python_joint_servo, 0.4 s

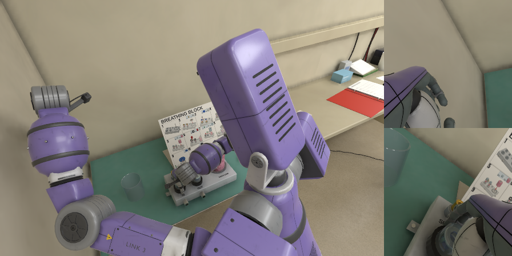R joints 63 32 -81 114 23 -105 108, 412 -104 74, -1 0 -100, 82 -57 -1, 55, tips 13 12 125, 24 81 125, 6 81 125, -10 43 55. L joints 105 24 -46 66 51 -101 27, 598 175 485, 0 0 -100, -100 1 0, 12, tips 17 -28 106, 17 -66 108, 6 -43 74, -10 -41 66. Torso joints 530. Base. Camera -41 357 910, 48 -63 -61, -82 -56 -7
right.servo_j([1.099, 0.561, -1.422, 1.985, 0.395, -1.836, 1.886])
right.gripper.move(0.055)
right.move_thumb(0.013, 0.012, 0.125)
right.move_index(0.024, 0.081, 0.125)
right.move_middle(0.006, 0.081, 0.125)
right.move_ring(-0.010, 0.043, 0.055)
left.servo_j([1.829, 0.418, -0.808, 1.154, 0.895, -1.763, 0.463])
left.gripper.move(0.012)
left.move_thumb(0.017, -0.028, 0.106)
left.move_index(0.017, -0.066, 0.108)
left.move_middle(0.006, -0.043, 0.074)
left.move_ring(-0.010, -0.041, 0.066)
torso.move(0.530)
base.move(0.000, 0.000, 0.000)

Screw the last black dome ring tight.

right.servo_j([1.180, 0.787, -1.533, 2.099, 0.407, -1.325, 1.403])
right.gripper.move(0.066)
right.move_thumb(0.015, 0.006, 0.125)
right.move_index(0.024, 0.086, 0.125)
right.move_middle(0.007, 0.087, 0.125)
right.move_ring(-0.010, 0.042, 0.060)
left.servo_j([1.830, 0.418, -0.807, 1.155, 0.895, -1.764, 0.463])
left.move_thumb(0.017, -0.027, 0.106)
left.move_index(0.018, -0.066, 0.108)
left.move_ring(-0.010, -0.040, 0.065)
